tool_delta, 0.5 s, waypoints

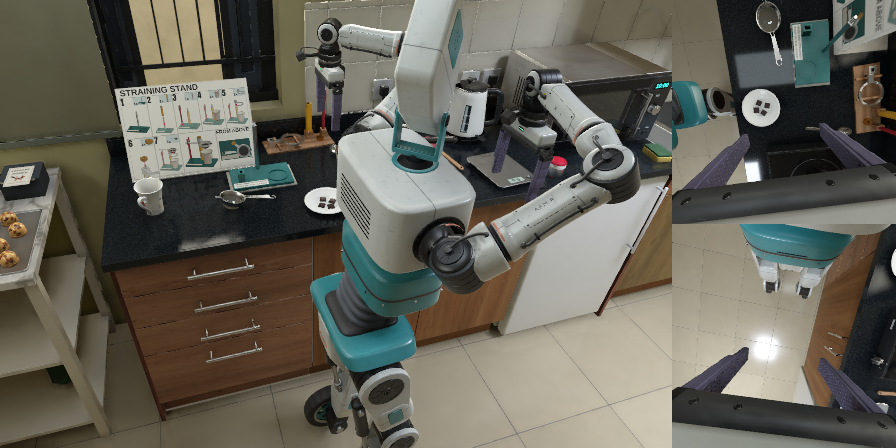R 467 664 1035, 0 100 0, -35 0 94, 128. L -5 678 1402, 0 100 0, -35 0 94, 128. Base. Camera 1850, 2 62 79, 100 -3 0

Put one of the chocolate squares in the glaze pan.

R501501500500500500500 L502500500500500500500 B499500534
